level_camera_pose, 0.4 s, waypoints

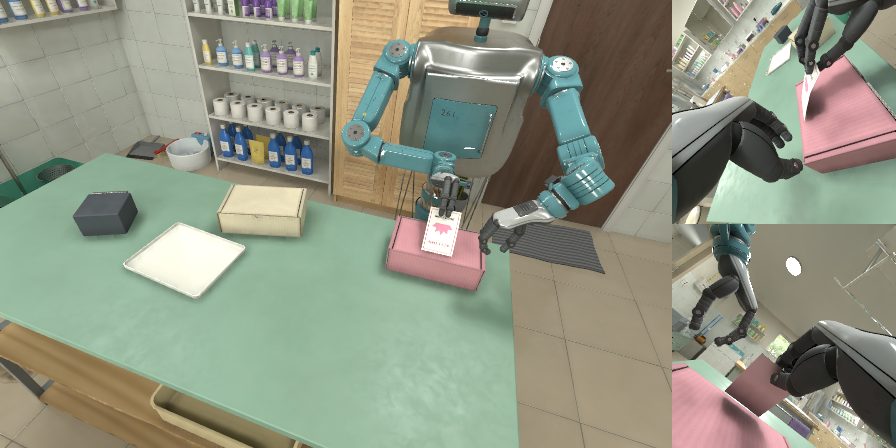R 295 527 706, -22 53 -82, -13 -85 -51, 0, tips 16 40 123, 21 52 125, 4 51 124. L 390 543 601, -8 100 -1, 99 8 5, 29, tips 15 -25 124, 21 -69 125, 4 -68 125. Base. Camera 1465, 2 63 78, 100 -3 0
R574632427478553418487415449000t500500500i500500500m500500500 L597636400492600499599508505029t500500500i500500500m500500500 B500500500

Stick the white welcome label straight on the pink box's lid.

R574636428479553418487415448000t501507498i500496498m500497499 L588639404497600500600503499028i500501500m500499500
